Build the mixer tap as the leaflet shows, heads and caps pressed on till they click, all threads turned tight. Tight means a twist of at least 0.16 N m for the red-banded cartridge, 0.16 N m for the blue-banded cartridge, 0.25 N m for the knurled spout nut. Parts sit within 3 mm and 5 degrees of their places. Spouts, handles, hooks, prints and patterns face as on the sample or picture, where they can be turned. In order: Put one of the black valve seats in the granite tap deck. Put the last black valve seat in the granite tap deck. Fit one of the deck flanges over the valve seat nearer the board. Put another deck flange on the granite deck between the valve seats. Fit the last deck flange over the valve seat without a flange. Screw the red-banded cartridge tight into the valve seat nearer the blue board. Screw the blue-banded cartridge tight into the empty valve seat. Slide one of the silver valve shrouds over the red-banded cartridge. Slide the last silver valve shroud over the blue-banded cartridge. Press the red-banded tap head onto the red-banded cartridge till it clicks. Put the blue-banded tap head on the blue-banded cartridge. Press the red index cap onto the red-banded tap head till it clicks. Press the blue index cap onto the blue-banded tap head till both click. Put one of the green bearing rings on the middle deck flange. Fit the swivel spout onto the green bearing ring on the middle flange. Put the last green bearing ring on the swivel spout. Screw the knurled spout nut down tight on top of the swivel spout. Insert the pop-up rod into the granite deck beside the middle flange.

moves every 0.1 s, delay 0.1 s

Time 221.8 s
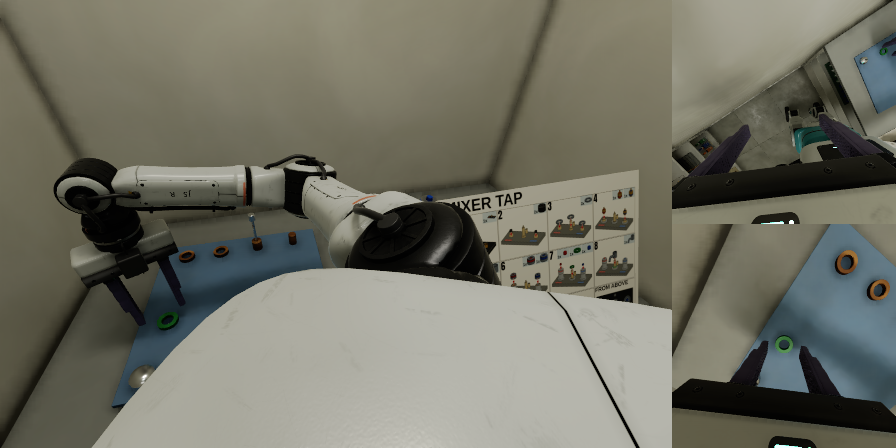C537 R420621338500600500578500562059e491564356 L432509191500600500519500598128e469477136 E421537

R500517500
R500508500
hold
hold
R500500500500500500474
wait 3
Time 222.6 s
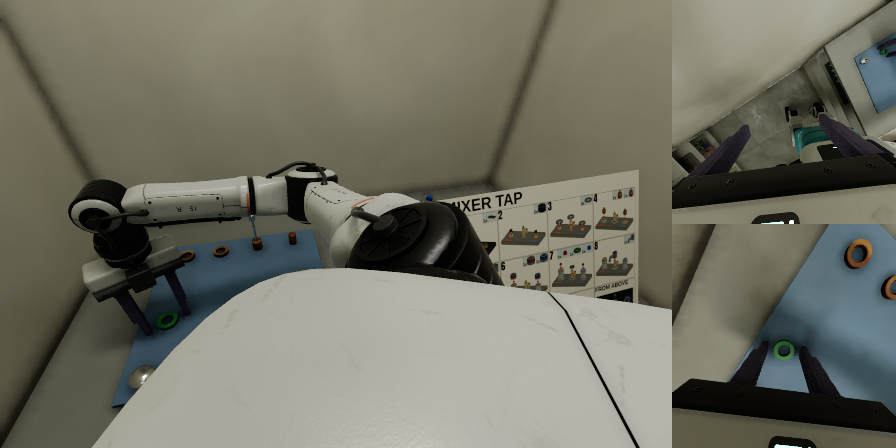C537 R420628338500600500578500562059e492566356 L432509191500600500519500598128e469477136 E421537

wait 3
R500500500500500500495
hold
hold
R500491500
R500480500
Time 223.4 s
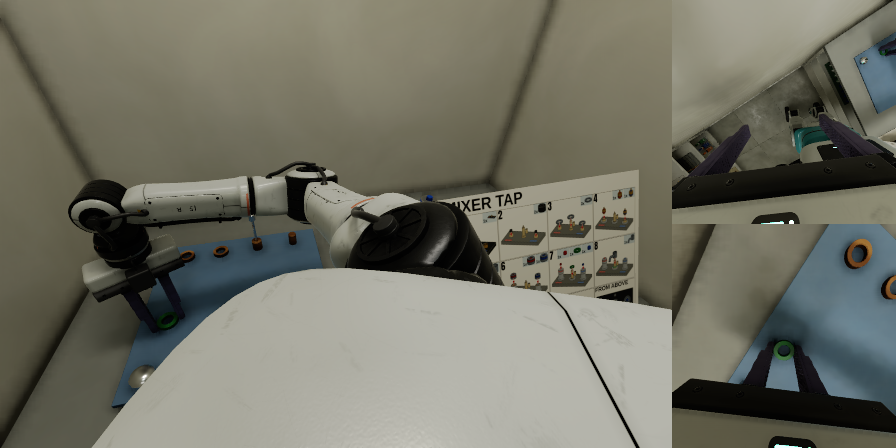C537 R420627338500600500578500562037e492566356 L432509191500600500519500598128e469477136 E421537

R501465500
R504456502
R517460511
R531470520
R541482526
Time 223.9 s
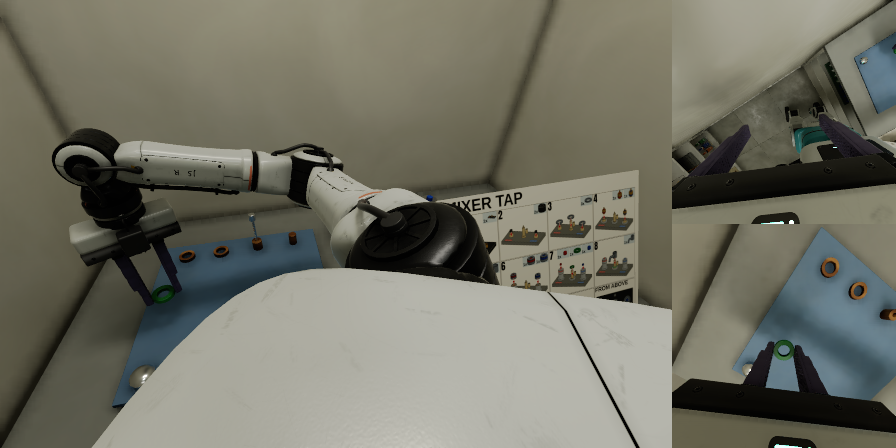C537 R425609341500600501578500562037e494560358 L432509191500600500519500598128e469477136 E421537

R545491528
R546495528
R546495528
R546494529
R547494529
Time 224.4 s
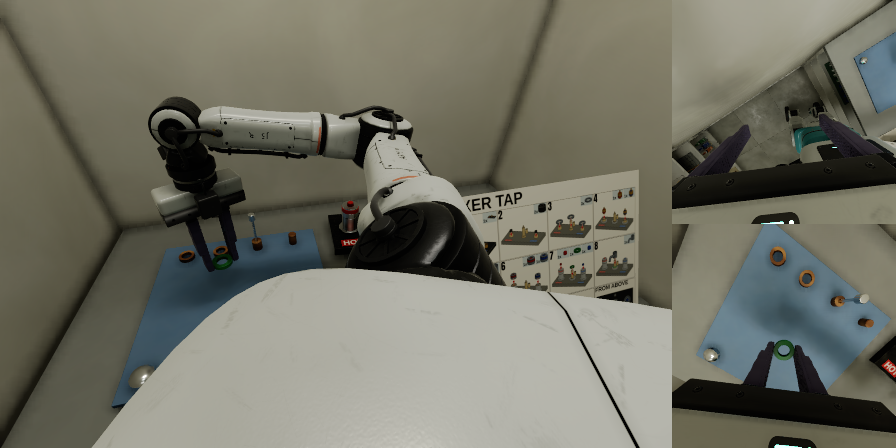C537 R449604356500600500578500562037e521547364 L432509191500600500519500598128e469477136 E421537

R547494529
R546494529
R546495529e540470482
R547495529500500500500e536476480
R547494529e531480480
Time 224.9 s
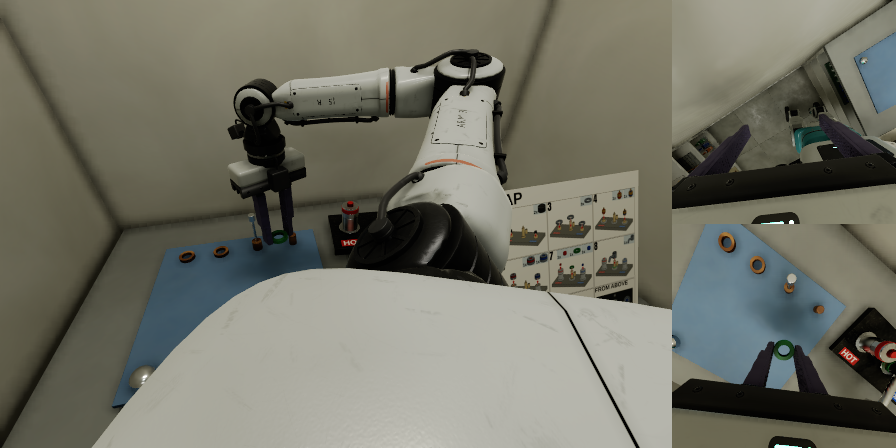C537 R475601372500600500578500562037e546527357 L432509191500600500519500598128e469477136 E421537

R546494529e527485481
R546494530e524489482
R547494529
R546494529
R546494529
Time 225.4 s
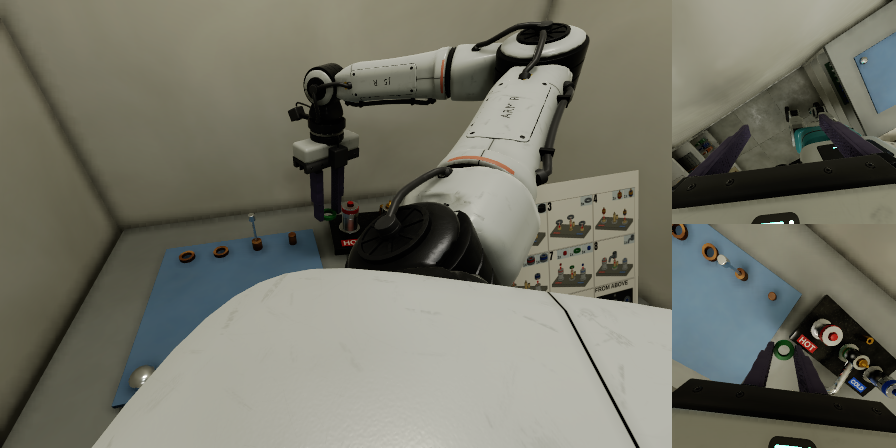C537 R501597387499600500578501562037e561519346 L432509191500600500519500598128e469477136 E421537

R546494529
R546494529
R547495529e508504495
R546496528e505507499
R540505525
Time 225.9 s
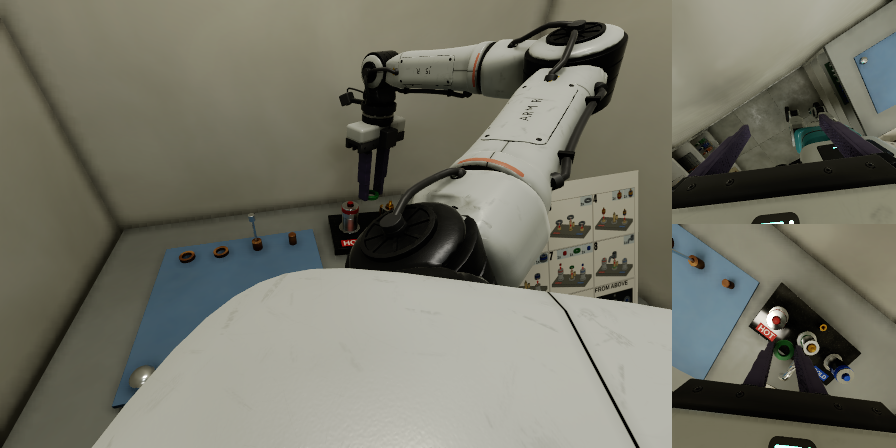C537 R526594403499600500578501562037e568519341 L432509191500600501519500598128e469477136 E421537

R532514521
R519518513
R507516505
R501509501
R500503500
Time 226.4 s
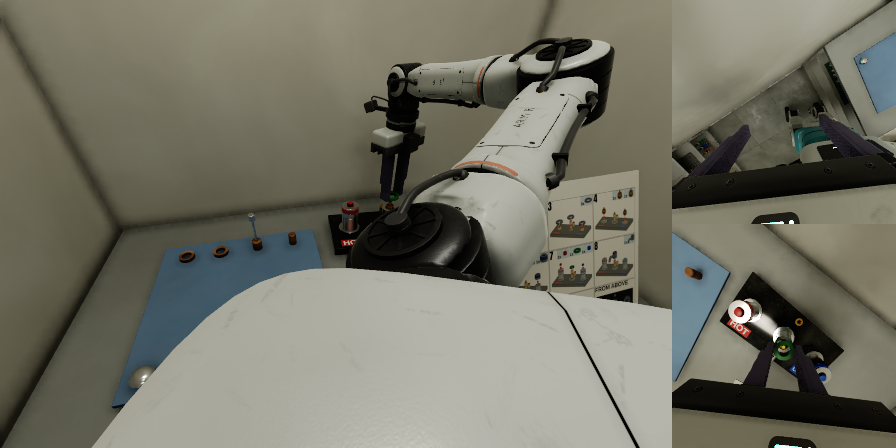C537 R538601410500600500578500562037e568522342 L432509191500600500519500598128e469477136 E421537

hold
hold
R499508500
R499515500
R499516500
R500512500
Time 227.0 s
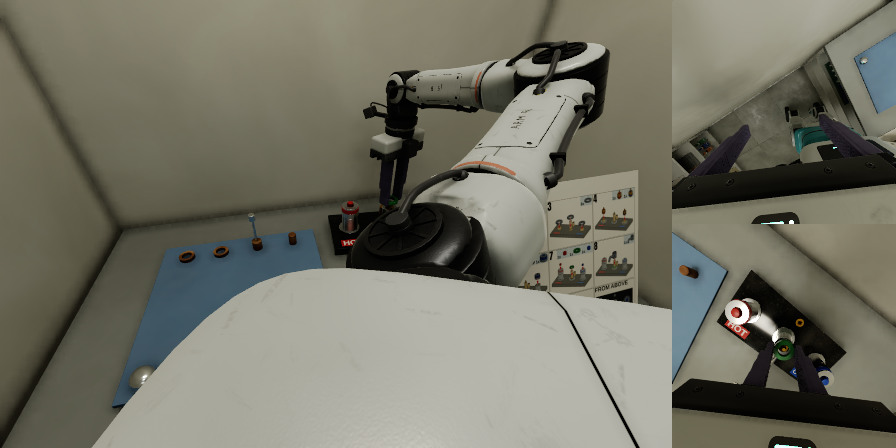C537 R538605410500600500578500562037e568523343 L432509191500600500519500598128e469477136 E421537

R500506500
R500502500
hold
hold
R500501500500500500519
hold
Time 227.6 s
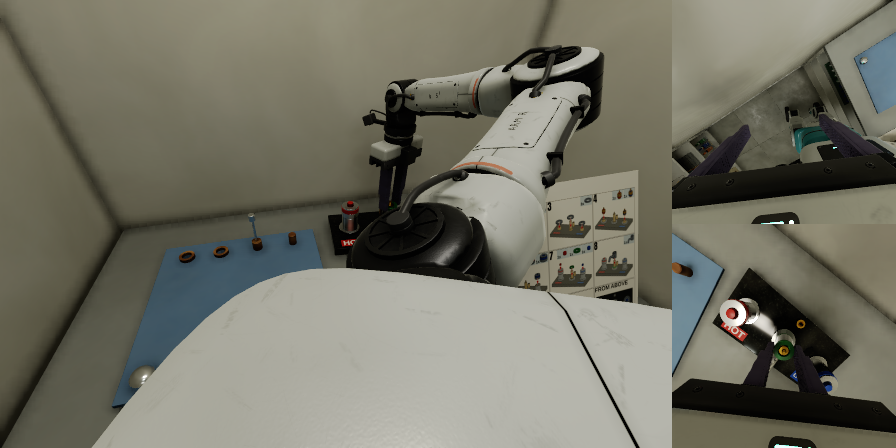C537 R538608410500600500578500562037e568524343 L432509191500600500519500598128e469477136 E421537

hold
hold
hold
hold
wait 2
R500490500
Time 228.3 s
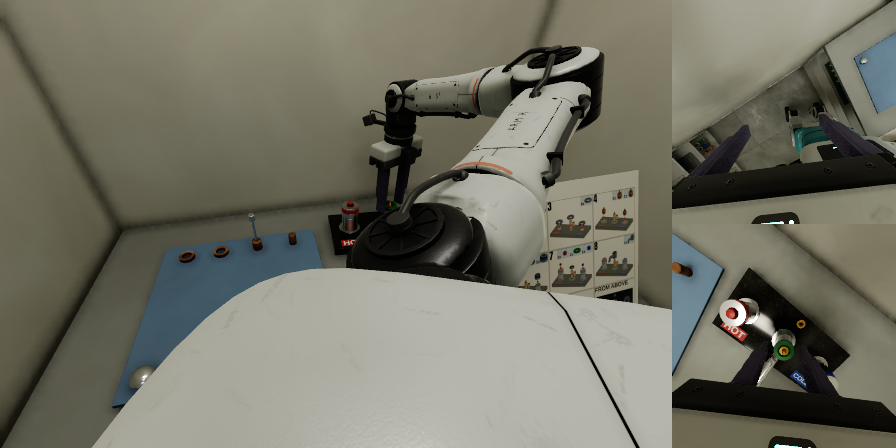C537 R538608410500600500578500562056e568524343 L432509191500600500519500598128e469477136 E421537

R499480498500499500503
R492474488
R482474477499499500500e507489489
R474484466499498500500e510492487
R468497459500498500500
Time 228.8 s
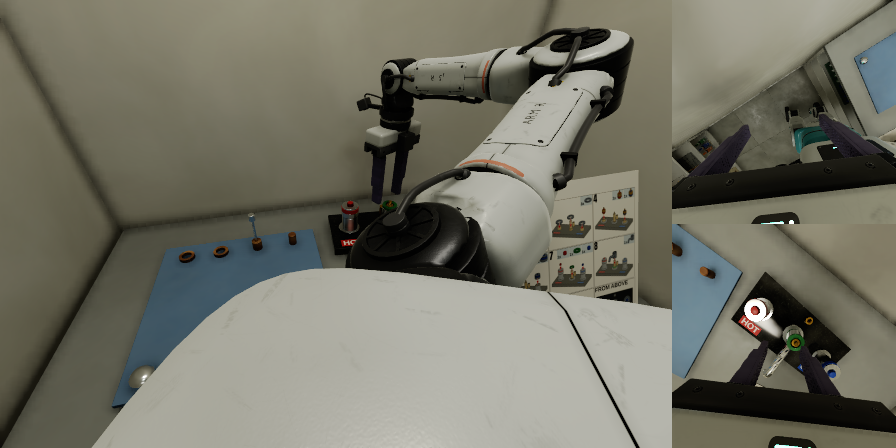C537 R532597404500600500577500563059e569520340 L432509191500600500519500598128e469477136 E421537

R466503455500498500500
R466503454499497500500
R465503455499497501500
R464504455499498501500e499498500
R464504456499498501500e495500505
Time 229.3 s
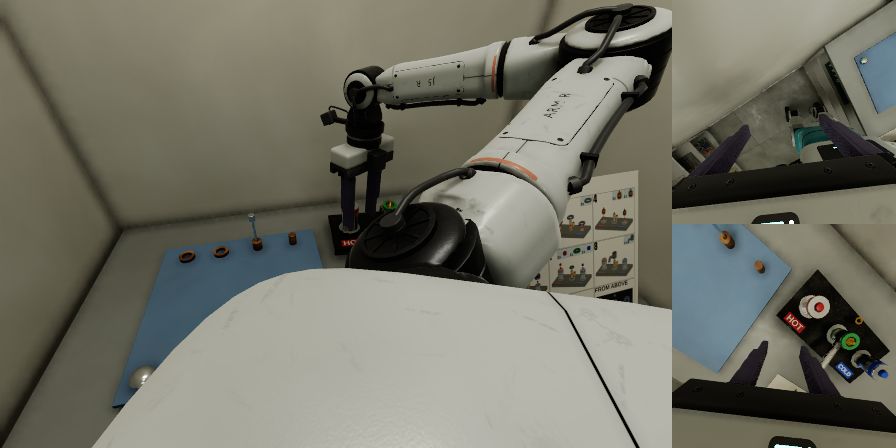C537 R514598379500600501574499567059e572515335 L432509191500600500519500598128e469477136 E421537

R463503457499497501500e491500509
R461504458499497500500e486503516
R460505459499497500500e481505521
R459505461499497501500
R458504462499498501500
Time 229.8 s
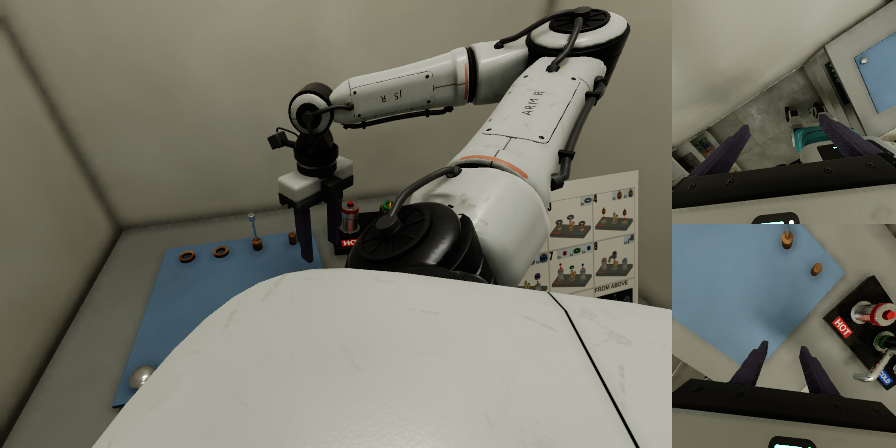C537 R493600357501600500570499571059e566516341 L432509191500600500519500598128e469477136 E421537

R457505463499498500500
R457506465500497500500
R455506466500497501500
R454505468499498501500
R453506469499498501500
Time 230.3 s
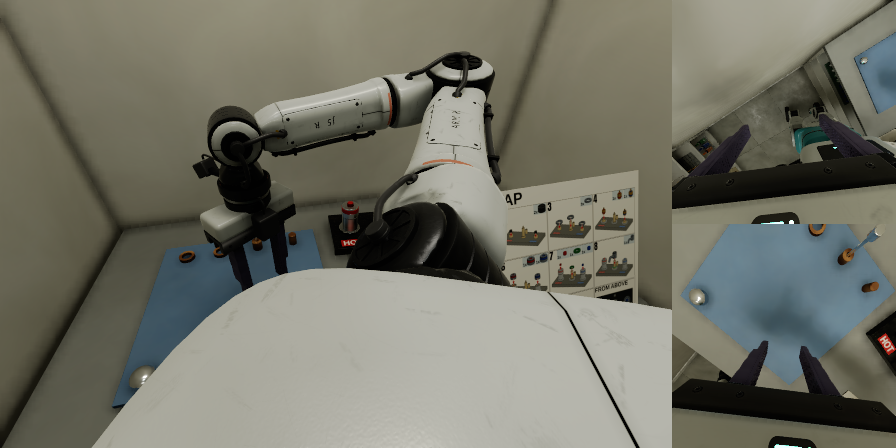C537 R469603337500600500567499574059e543528358 L432509191500600500519500598128e469477136 E421537

R452507470500497500500
R451507471500497500500e429557499
R451506470500497501500e435541491
R451506470500497501500e439524486
R453507471500497500500e444510484
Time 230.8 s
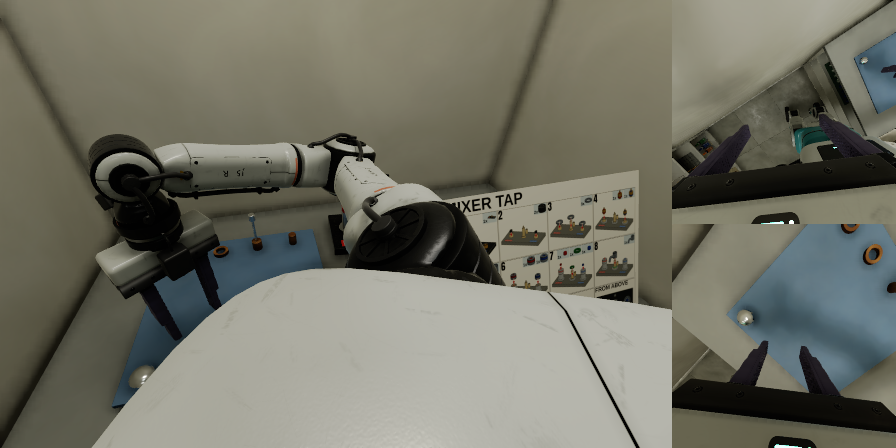C537 R443606321500600500563500577059e507557362 L432509191500600500519500598128e469477136 E421537

R456507474500497501500e453501484
R462509477500497501500e463498485
R475511485
R487512492499499501500
R495509497499499501500
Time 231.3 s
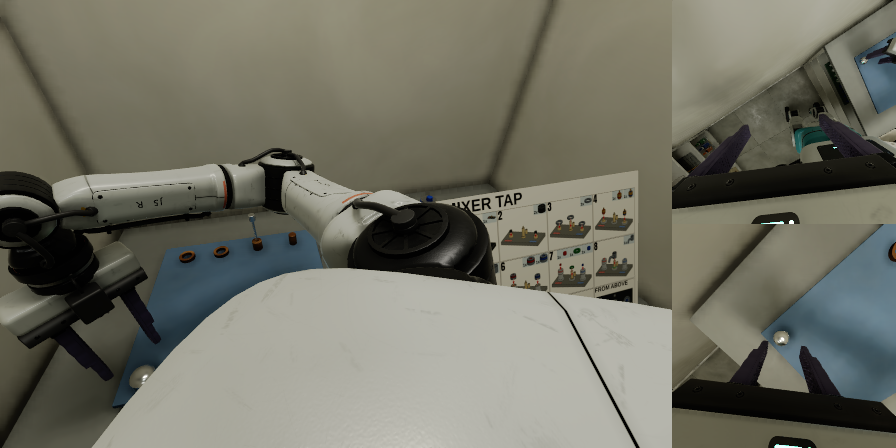C537 R424611310501600500560499580059e483560354 L432509191500600500519500598128e469477136 E421537

hold
hold
hold
R500508500
R499516500
R499525500
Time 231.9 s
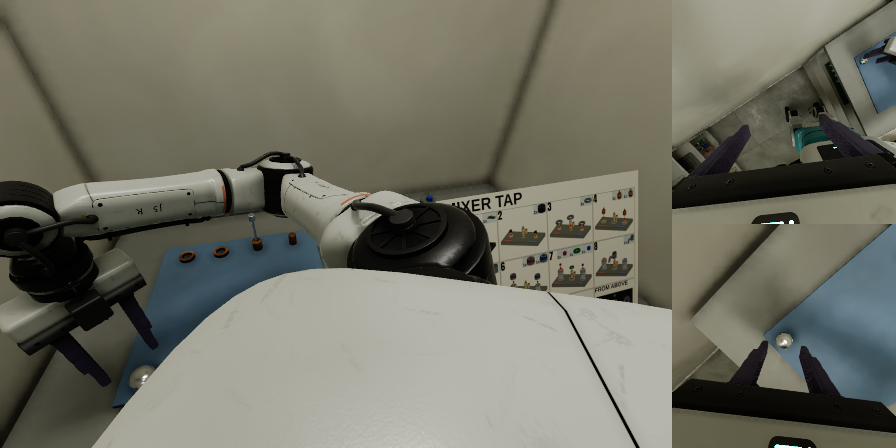C537 R423614310500600500559500581059e482561353 L432509191500600500519500598128e469477136 E421537

R499530500
R500526500
R500516500
R500507500
hold
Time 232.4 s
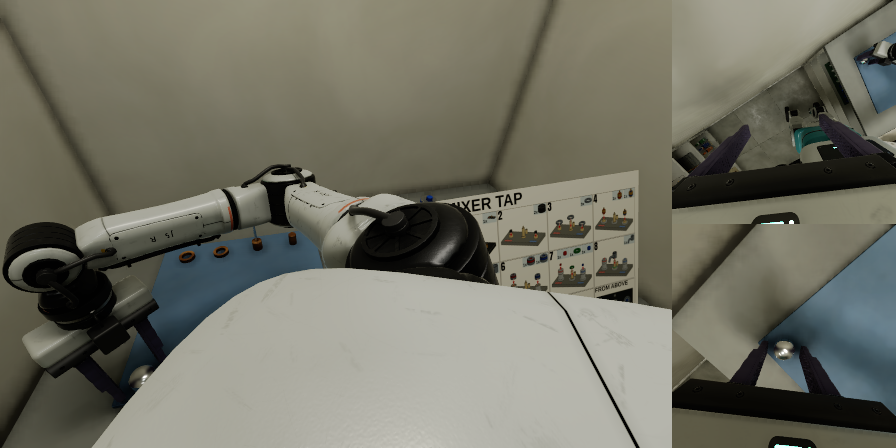C537 R422627310500600500559500581059e484566352 L432509191500600500519500598128e469477136 E421537

hold
R500500500500500500470
hold
hold
hold
hold
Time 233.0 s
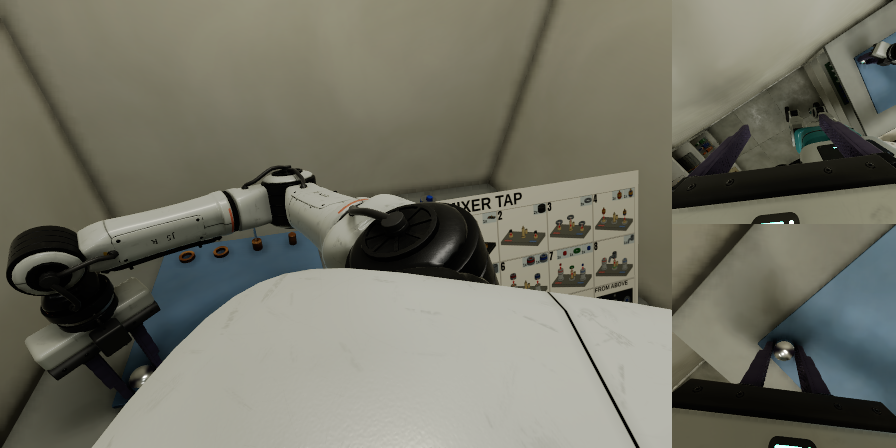C537 R423627310500600500559500581037e484566352 L432509191500600500519500598128e469477136 E421537

hold
hold
R500500500500500500490
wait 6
R500491500
R500480500
R501464501
R504454503
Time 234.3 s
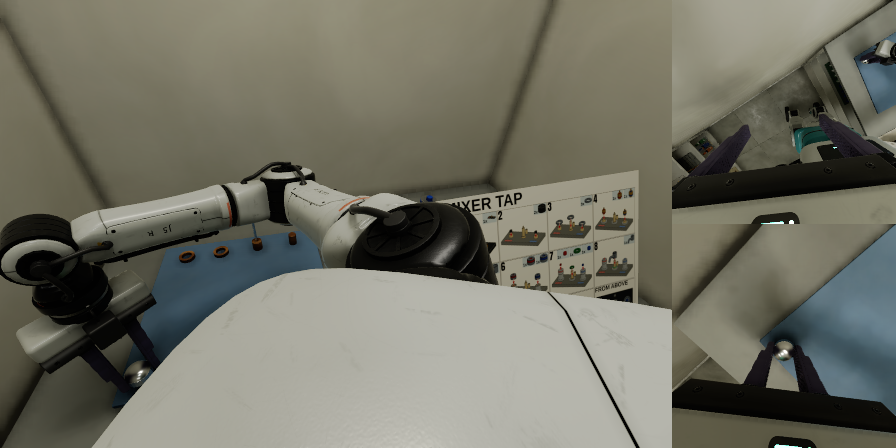C537 R423621310500600500559500581037e484565353 L432509191500600500519500598128e469477136 E421537

R515459513
R528471525
R537484533500500500500
R541492536
R542495536
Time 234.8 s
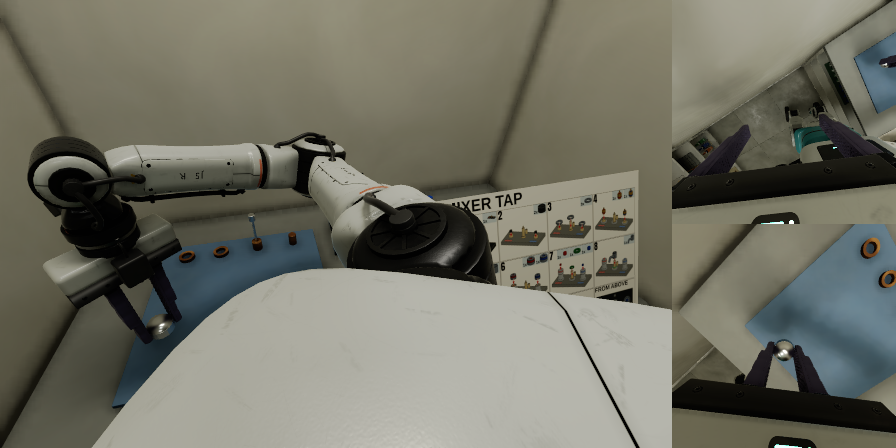C537 R436605321499600500559501581037e495556359 L432509191500600500519500598128e469477136 E421537

R541495536
R541494537
R542494537
R542495537
R542495537
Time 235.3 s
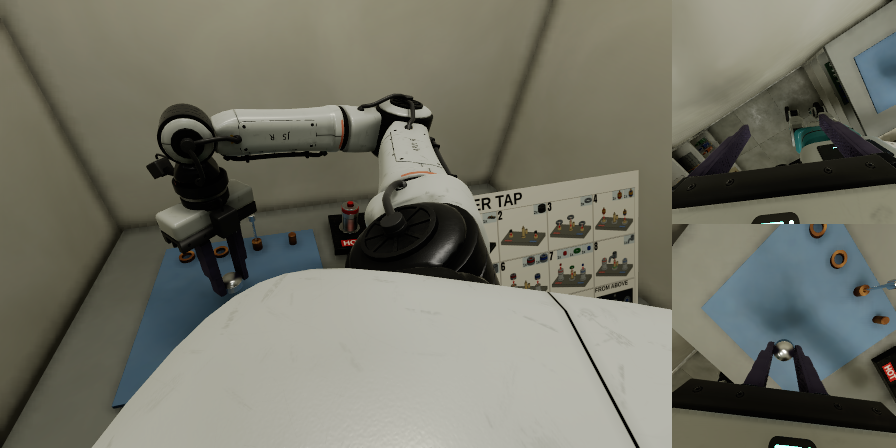C537 R458602341499600500559501581037e527542364 L432509191500600501519500598128e469477136 E421537

R542494537e550474483
R541494537
R541495537
R542495536501498499500
R542494537501489499500
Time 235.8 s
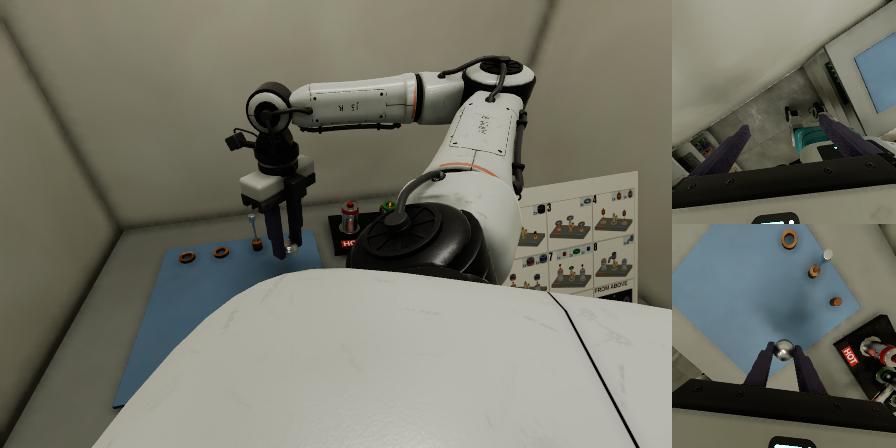C537 R481600361499600500559501581037e554528354 L432509191500600500519500598128e469477136 E421537

R542494537500479500500e526495480
R542495537500467500500e522501483
R541495536501458499500e518503486
R541494537501455499500e515503488
R542494537501454500500e511504491
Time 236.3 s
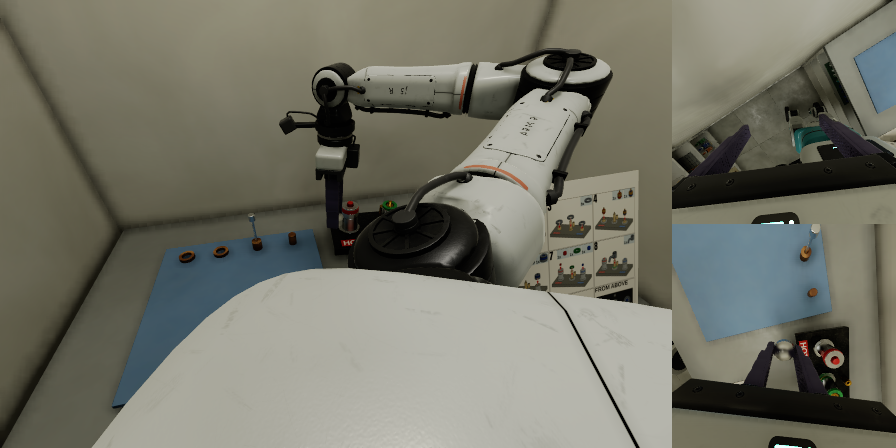C537 R504596381499600500508500600037e568525343 L432509191500600501519500598128e469477136 E421537

R542495536501454500500e508505494
R542495536501454499500e505507497
R541495537501453499500
R540496536501453499500
R536505532501454499500
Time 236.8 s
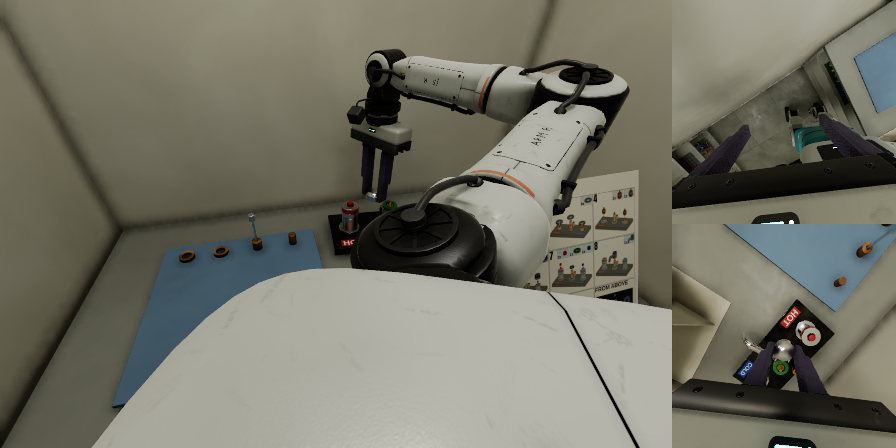C537 R527594401499600499430500571037e572529340 L432509191500600501519500598128e469477136 E421537

R529514527501455499500
R517517517501462499500
R506516507501472500500e499508503
R501509502501484500500e500507502
hold
